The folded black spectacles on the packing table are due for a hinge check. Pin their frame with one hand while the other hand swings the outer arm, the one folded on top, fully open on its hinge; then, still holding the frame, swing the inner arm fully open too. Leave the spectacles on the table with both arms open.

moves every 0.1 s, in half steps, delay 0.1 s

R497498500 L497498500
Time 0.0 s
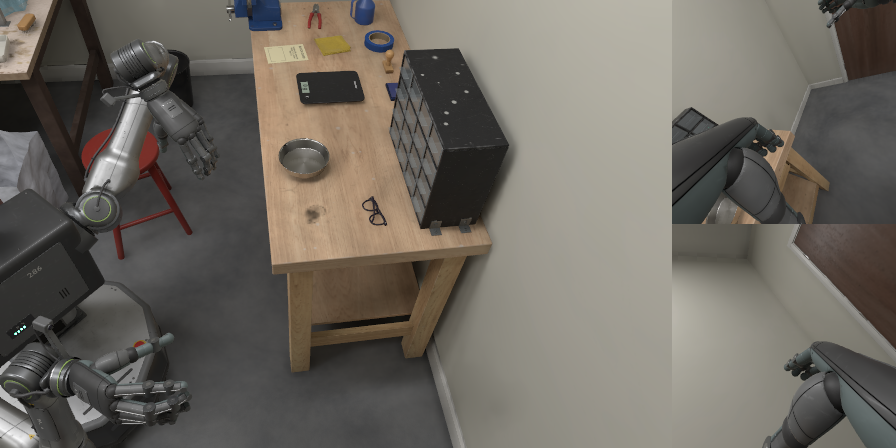C551 R442709333591508540540460418114t518487647i525624648m505625649r485625645l467623622e371800317 L417728471500600500419500559114t518513647i525376648m505376649r485375645l467377622e383722555

Lm500502500
Li498500500m500523498r500512501l500503502
Li495500500m500552482r500549492l502526508
Li494500499m502565454r502570465l507563495
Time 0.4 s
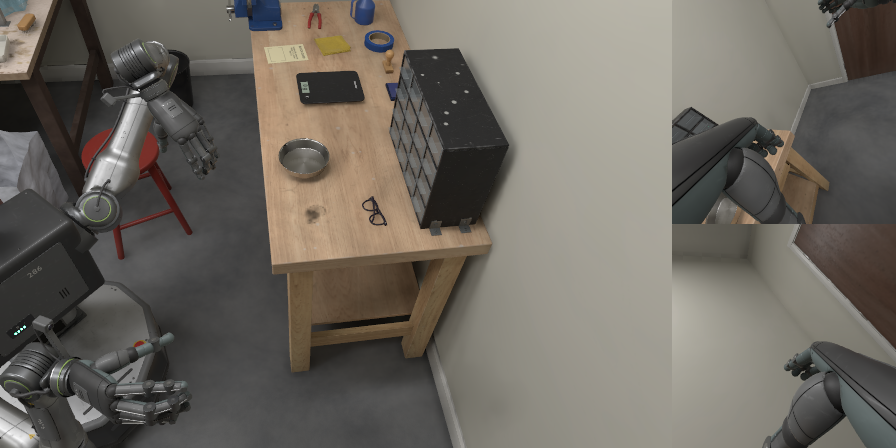C551 R442709334591508541540460418114t518487647i525624648m505625649r485625645l467623622e371800317 L417728471500600500419500559112t518513647i524376648m505389648r485382645l467379623e383723555

Li495500499m503547449r503561437l509573462
Lm502521463r503529444l506548446
Ll502515456
Lm500502492l499499480
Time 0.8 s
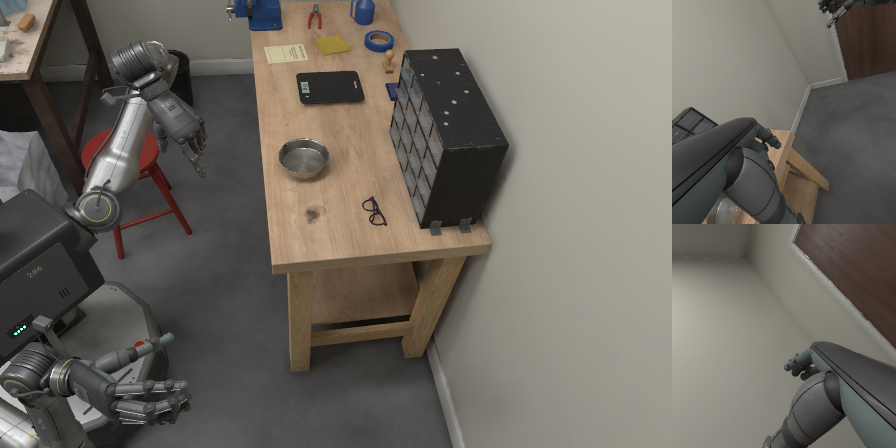C551 R442709334591508541540460418114t518487647i525624648m505625649r485625645l467623622e371800317 L417728471500600500419500559083t518513647i518376647m507448595r488452584l475456584e383722555

Lm500500494r500500497l500498494
Ll501499497
Ll501500498
Ll501500498
L497498497t500498501i500508502
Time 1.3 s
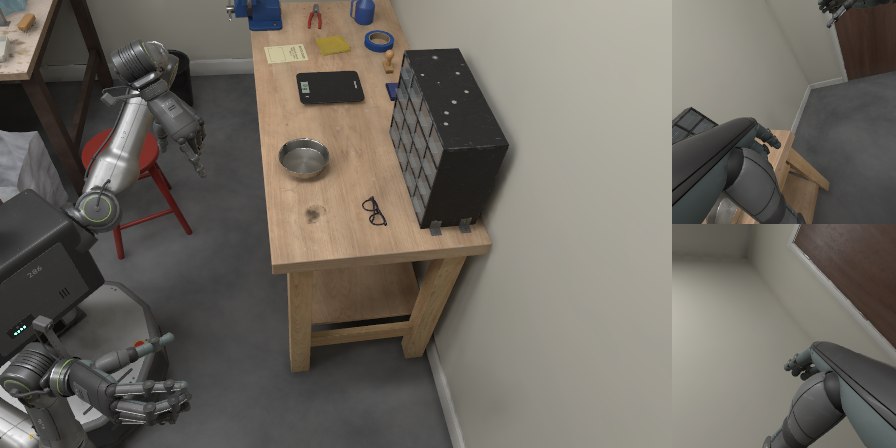C551 R442709334591508541540460418114t518487647i525624648m505625649r485625645l467623622e371800317 L417728471500600500419500559083t518513647i518376647m507448588r488452578l475454572e383722555

L498496493496500502500t500495501i500512502
L498494490493500502500t500491501i500514501
L499494492t500489501i500512500
Lt500490500i500511500
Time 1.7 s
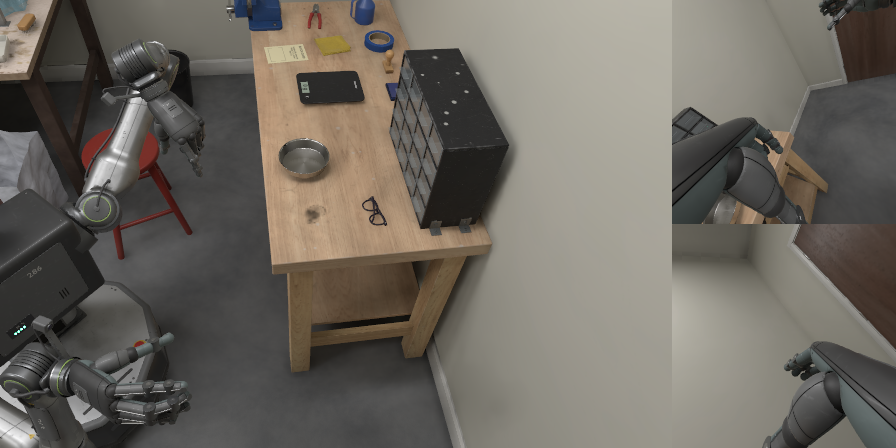C551 R442709334591508540540460418114t518487647i525624648m505625649r485625645l467623622e371800317 L417727470499600498419500559070t518507648i518390649m507448588r488452578l475454571e384723555

Li500510496
Lt500497498i500511490
Lt499495500i500510485
Lt500492500i501509484
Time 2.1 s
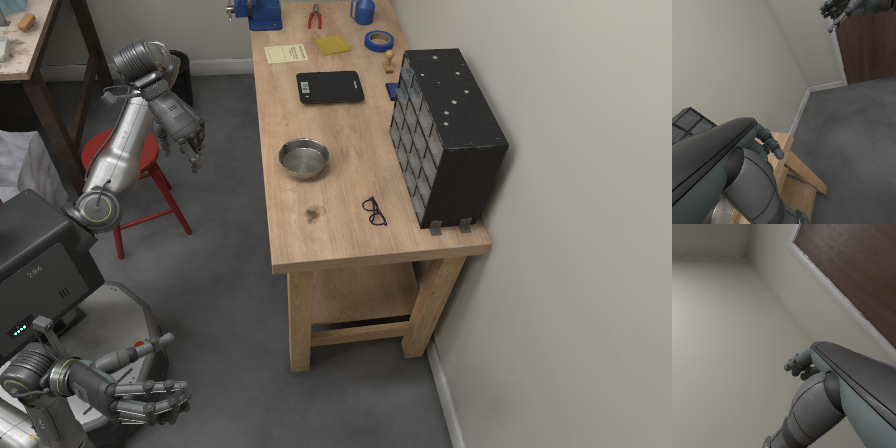C551 R442709334591508541540460418114t518487647i525624648m505625649r485625645l467623622e371800317 L418727469499600497419501559053t518498648i518405642m507448588r488452578l475454571e384723555

Lt500491498i501509490
Lt500490492i501509496
L494496498t500489484i500503499
Lt501489482i500503500
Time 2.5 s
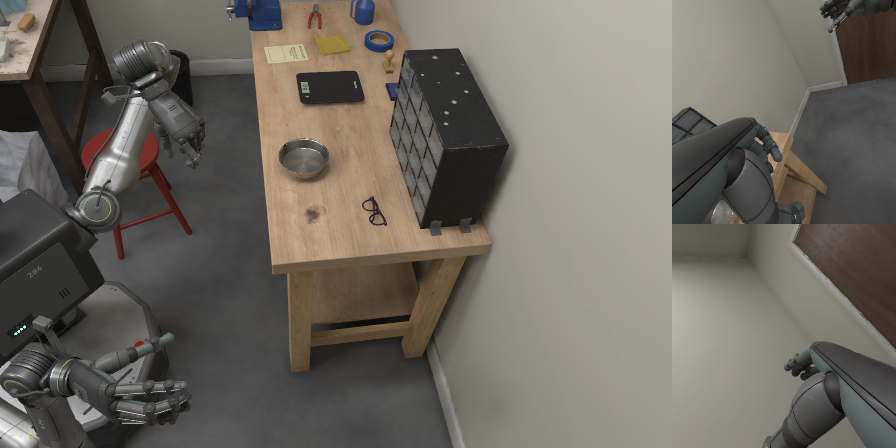C551 R442709334591508540540460418114t518487647i525624648m505625649r485625645l467623622e371800317 L418727469499600497419501559036t518486644i520417630m507448588r488452578l475454571e384723555

Lt501490488i500502500
Lt501490494
Lt500499502i501503499
Lt500496500i501508497m500500497r500499497l500499497
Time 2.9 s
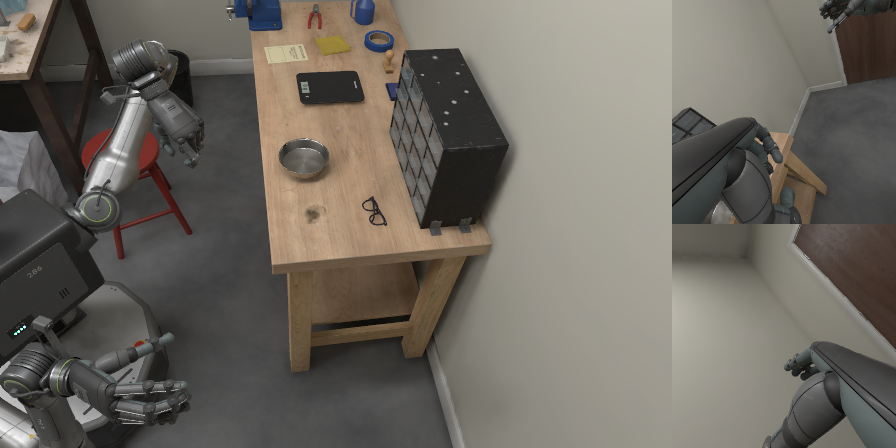C551 R442709334591508540540460418114t518487647i525624648m505625649r485625645l467623622e371800317 L417727469499600497419501559022t519473628i520418630m507448588r488452578l475454571e383722555

Lt500503499i500500499m501500500r500500501l500499500
Lt501499498i500498501m500500501r500500501l500500501
Lt501499498i500497501m500500502
Ri501500500r500488501l500497501 Lt501491498i501506499m500500498r500500498l500500498
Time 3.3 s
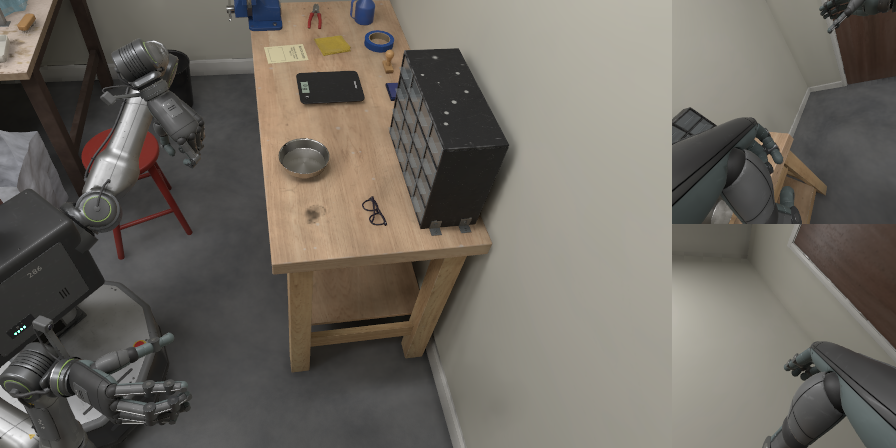C551 R442709334591508541540460418114t518487647i525624648m505625649r485625645l467623622e371800317 L417727469499600497419501559021t520473628i521420629m507448588r488452579l474453571e383722555

Ri502500500m502500500r500451492l502474508 Lt501487496i502512495m500500496r500500496l501500497
Ri503500500r502430465l507437495 Lt501486496i502513495
Rm502500500r503439437l509428462 Lt501489496m500500496r500500496l501499497
Rr503471444l505454445 Lt501493498i500503499m500500496r500500497l501499497
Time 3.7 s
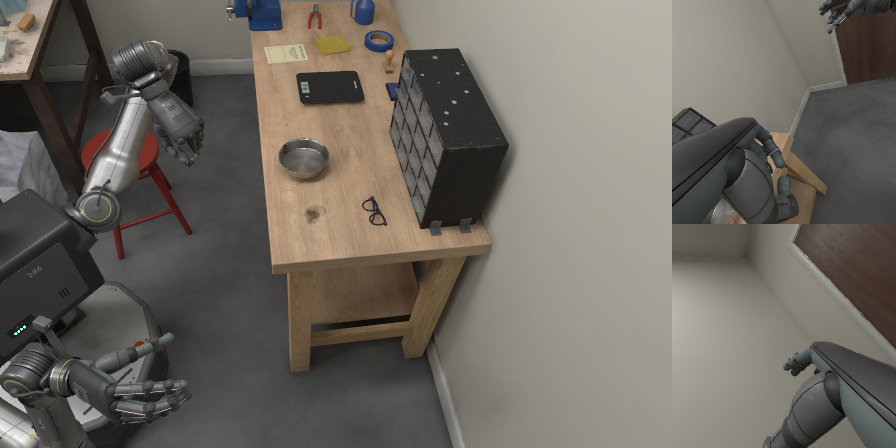C551 R442709334591508540540460418114t518487647i527624649m506625649r486563625l471576627e371800317 L417727469499600497419501559002t521459624i523431625m507448584r488452575l475453568e383722555

Rm501500500l502486455 Lm500500496r500500497
Rl500500480 Lt500499501m500500496r500499497l500499497
Rr500500498l501500494 Lm500500496r500499497
Rr500500499 Lt499509505i498492505m500500503r500500503l500501502
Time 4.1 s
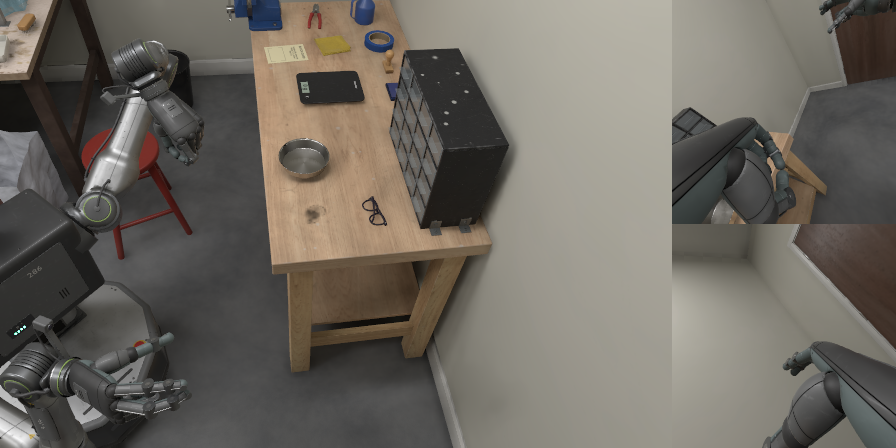C551 R442709334591508540540460418114t518487647i528624648m507625649r488548580l474546573e371800317 L417727469499600497419501559000t522454623i523433624m508448579r488452571l475452564e383722555

Rr500500499l501501499 Lt499513505i498489506m500500505
Lt499513504i498487504l500501503
Rl500500499 Lt500509503m500500507r500500502l500500502
R496492499 L497492500t500504500r500500503l500500502e504494498
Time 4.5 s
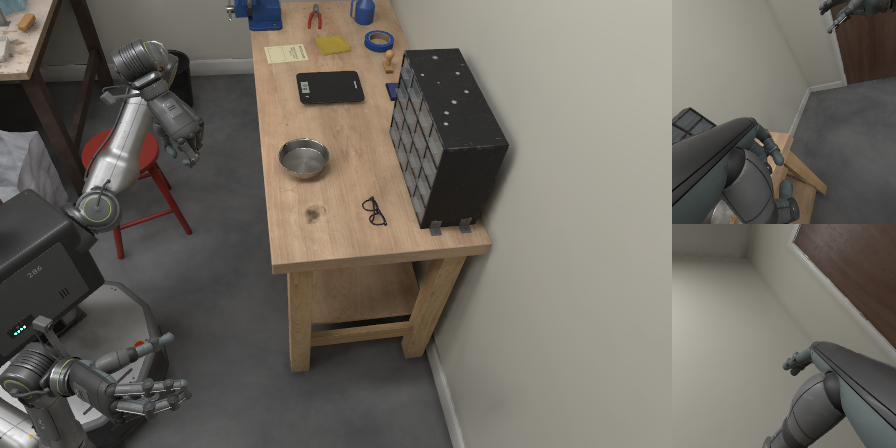C551 R442709334591508541540460418114t518487647i528624648m508625649r488548579l475547572e371800317 L417727469499600497419501559014t520467628i521421630m508448583r488452575l474453567e383722555

R496482499e500486500 L497482500l500500502e504484498
R497470500e500474503 L496470499r500500502l500500502e504472498
R497456500e500462503 L496456499r500500502e506460500
R497444500e502448501 L496444499e498446499
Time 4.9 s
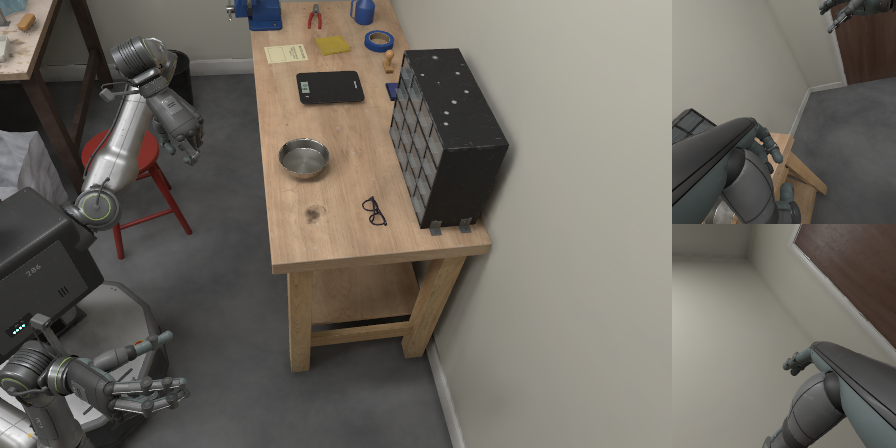C551 R442707334591508541540460418114t518487647i528624648m508625649r488547579l474546571e371798317 L417724469499600497419501559018t520469628i520419629m508449588r489452577l474453570e383720555

R497434500e501436498 L497434500l501501501e487432497
R496432499e501436498 L497432500e484430497
R496436499e501440498 L497436500e491436498
R497440497e500444500 L497440500500500500500e497440497
